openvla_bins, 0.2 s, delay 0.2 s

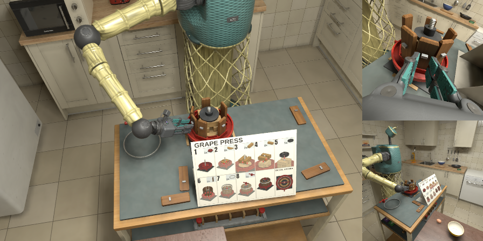R 26 26 1428, 83 -4 56, 43 67 -60, 26. Base. Camera 2110, -8 -65 -76

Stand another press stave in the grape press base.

117 144 116 124 130 156 59 128 128 128
